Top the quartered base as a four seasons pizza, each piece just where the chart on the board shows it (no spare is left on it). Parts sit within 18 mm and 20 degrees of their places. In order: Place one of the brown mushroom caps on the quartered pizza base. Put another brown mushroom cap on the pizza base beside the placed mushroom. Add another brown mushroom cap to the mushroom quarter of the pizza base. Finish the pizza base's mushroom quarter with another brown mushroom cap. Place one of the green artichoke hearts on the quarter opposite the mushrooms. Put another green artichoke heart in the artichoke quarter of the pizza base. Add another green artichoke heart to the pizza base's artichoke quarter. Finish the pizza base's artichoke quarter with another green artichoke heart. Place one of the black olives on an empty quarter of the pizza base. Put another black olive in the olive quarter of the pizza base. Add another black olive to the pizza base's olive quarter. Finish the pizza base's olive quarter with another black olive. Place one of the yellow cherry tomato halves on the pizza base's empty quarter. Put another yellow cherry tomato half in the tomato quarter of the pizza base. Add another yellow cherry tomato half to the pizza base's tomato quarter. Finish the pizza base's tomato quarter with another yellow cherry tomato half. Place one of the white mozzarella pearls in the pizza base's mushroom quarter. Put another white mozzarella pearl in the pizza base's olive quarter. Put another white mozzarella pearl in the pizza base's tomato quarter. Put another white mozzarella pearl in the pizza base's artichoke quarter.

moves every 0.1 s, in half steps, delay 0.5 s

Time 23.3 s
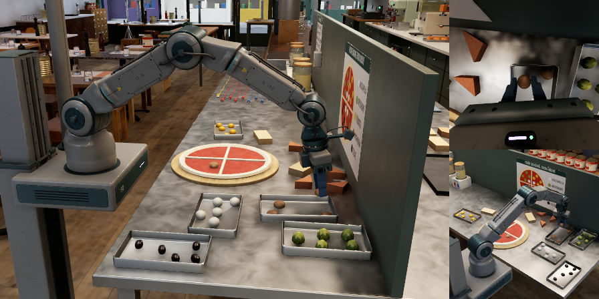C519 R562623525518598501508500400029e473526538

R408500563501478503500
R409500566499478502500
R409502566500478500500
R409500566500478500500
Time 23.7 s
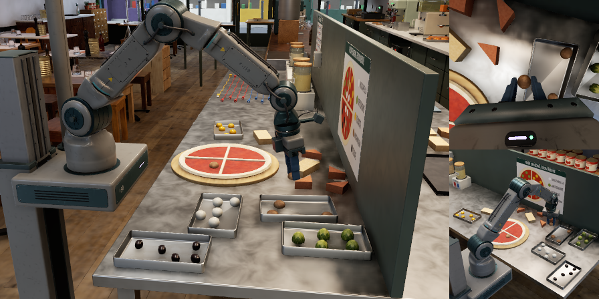C519 R544618538517598504522500403029e460511542

R408500563502480501500
R409500566502480501500
R408502563499478502500
R408506563499478502500
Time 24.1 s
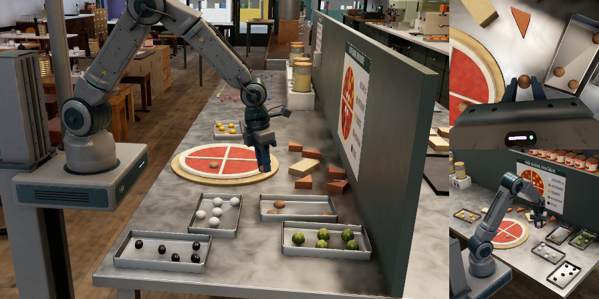C519 R525618551516598506538500407029e449501546

R410512565502478501500
R415520561502480501500
R438536545500486500500
R462548527499490502500
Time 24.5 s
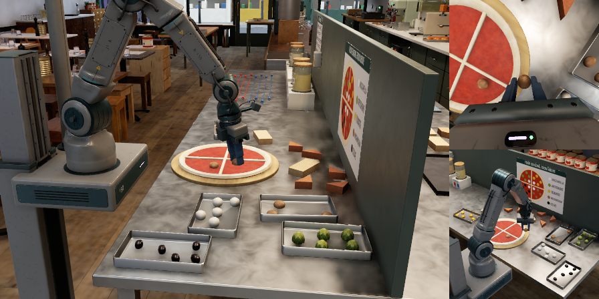C519 R508618564516598509550500413029e438494551

R484546513
R495534504
R500520500
R500512500
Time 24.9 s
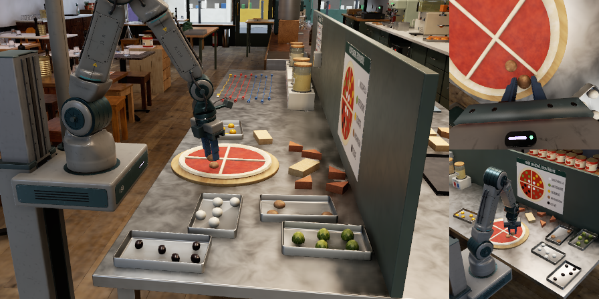C519 R486620579514598511565500424029e430490557

R501506498
hold
hold
R500500500
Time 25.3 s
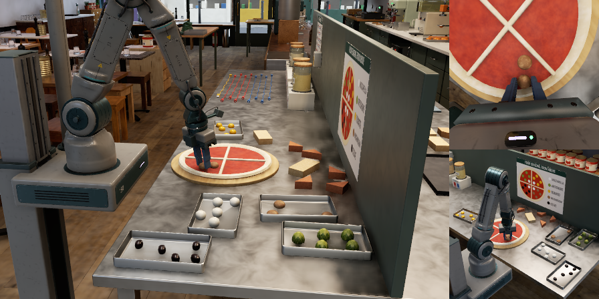C519 R481629583513599511568500427029e437492559

hold
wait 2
R500500500
hold
hold
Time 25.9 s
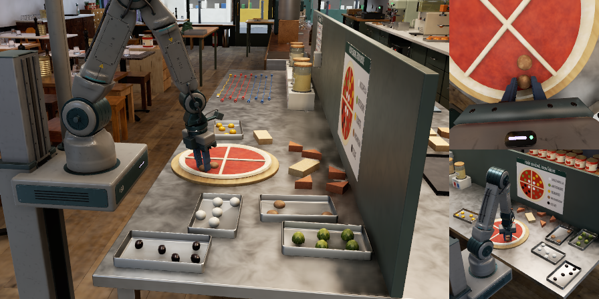C519 R481631583513599511568500427029e438493560

hold
R500500500500500500507
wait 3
R500496500
R500480500
R505460493
R515442474500498500500
R532436454499496502500
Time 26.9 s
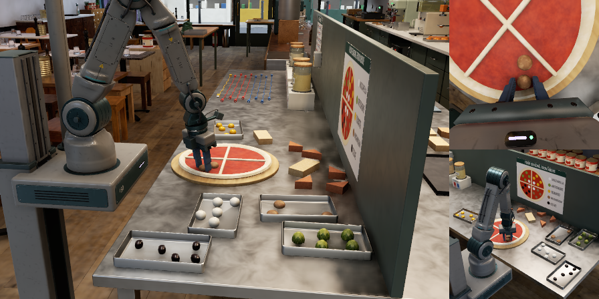C519 R481630583513599511568500426036e438493560

R547450431498492503500
R558472419495490504507
R564490410494490505500
R563498407494490505500
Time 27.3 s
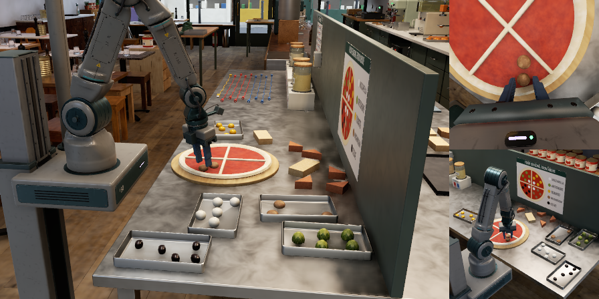C519 R482625582513599511568500427036e434491559

R563504407495492504500
R563508407495492504500
R564510410495490504500
R564510410493490503500
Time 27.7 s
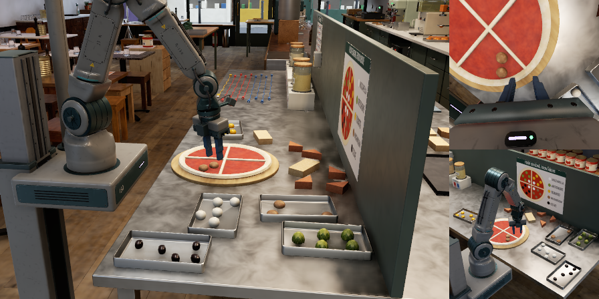C519 R492616567510599510572500431043e428490552

R564506410493490503500
R563504407495492504500
R563508407495492504500
R561514411493490503500
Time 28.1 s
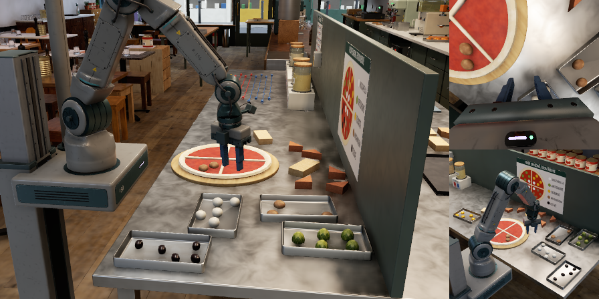C519 R505617547505600507577500436043e437495543

R557530420494490501500
R548544433496494502500
R528548459
R512540486498498499500
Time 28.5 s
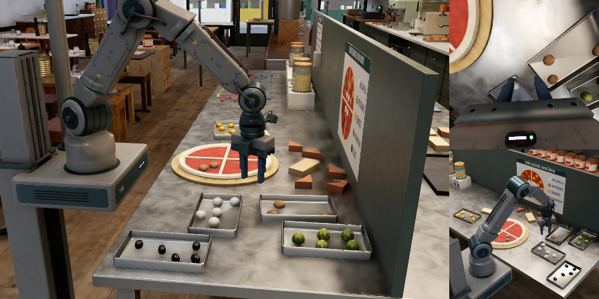C519 R519618528502600504581500441043e447503533

R503520499
R500506500
R500500500
hold
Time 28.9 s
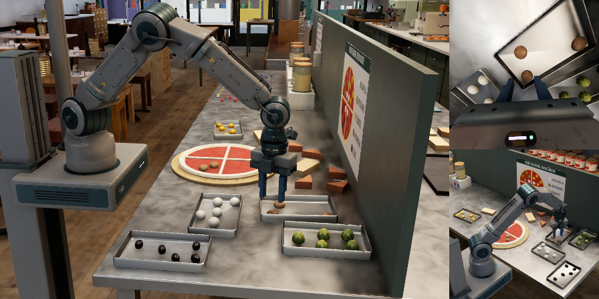C519 R529624513500600501584501446043e457515525

hold
hold
R500502500
R500506500500496500500
R498508499500494500500
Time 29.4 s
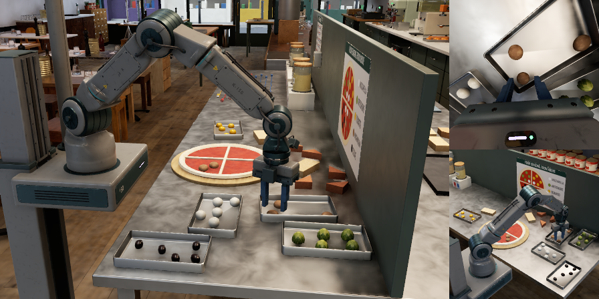C519 R530630511500600500585500447043e459519523

R498510499500494500500
R499510502500496500500
R499510502
R500510500
R500512500
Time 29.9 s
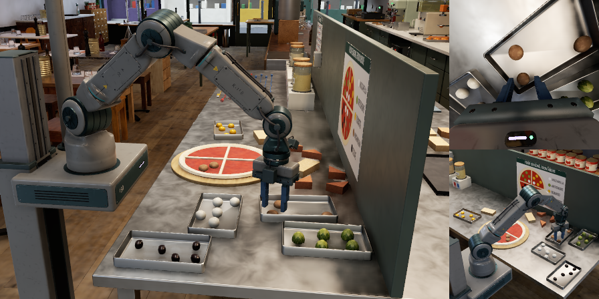C519 R530630511500600500585500447043e459519523

R500512500
R500510500
R500506500
hold
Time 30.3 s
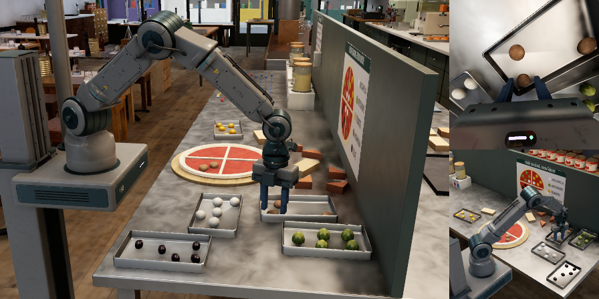C519 R530632511500600500587500450043e460520523

hold
R500500500500500500483
hold
hold
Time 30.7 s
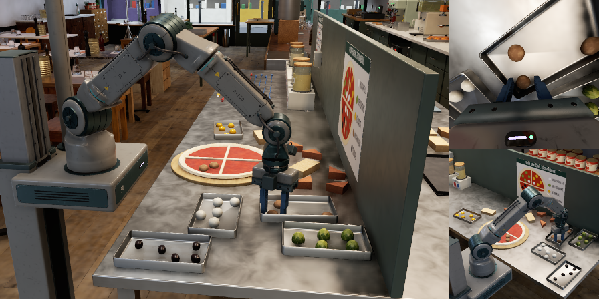C519 R530635511500600500587500450043e461521522

hold
hold
hold
R498480499
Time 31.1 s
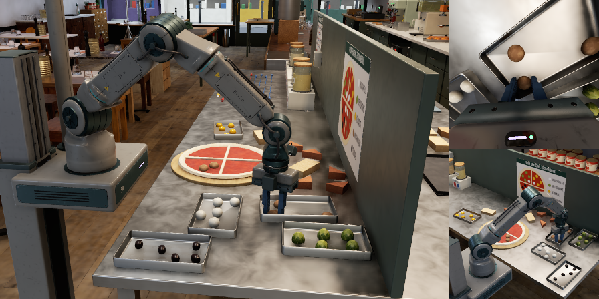C519 R530635511500600500587500450030e461521522

R498458503
R488436521500498500500
R475430544
R461442568500498500500
R451464585500496500500
R446484594
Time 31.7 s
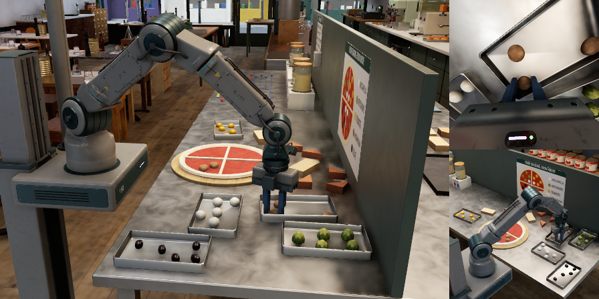C519 R530634511500600500587500450029e461521522

R445494595501496503500
R443498597501496503500
R445500598500496500500
R446500597500496500500
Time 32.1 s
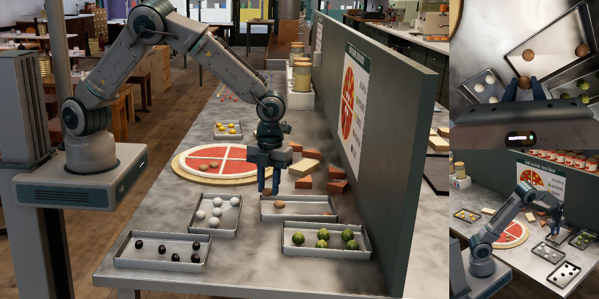C519 R525620519501600500587499451029e453510528

R445500595502496501500
R445500595502496501500
R445500595500496500500
R446500597500496500500
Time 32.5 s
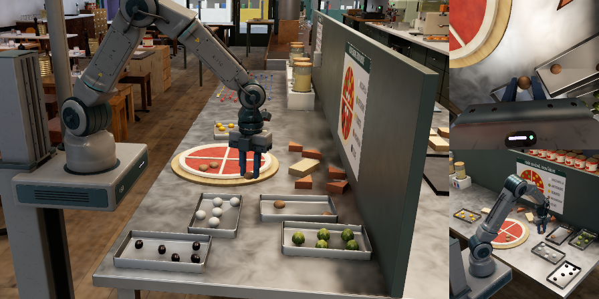C519 R514618540500600500589500454029e447501539

R446500597502496501500
R445502595502496501500
R445504595500494500500
R446510597
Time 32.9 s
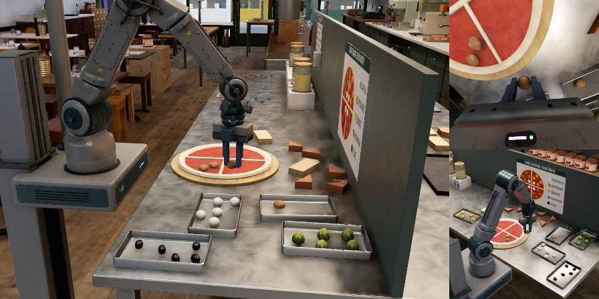C519 R504618558500600500590500456029e441496548

R448520590502496501500
R462536566
R477546540
R490544518
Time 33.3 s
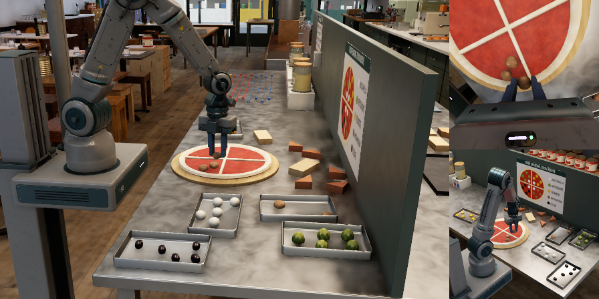C519 R491618581500600500591500459029e437493558

R497532505
R500520500500500500500
R500512500
R500506500
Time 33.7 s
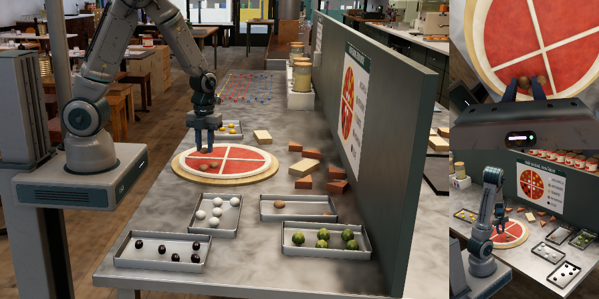C519 R480623599500600500592500462029e438493566

R501502498
hold
hold
R500500500500500500507
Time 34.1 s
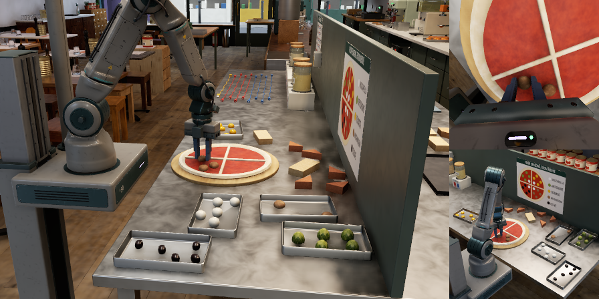C519 R479630601500600500592500462029e444496569

hold
R500496500
R500482500
R502462497
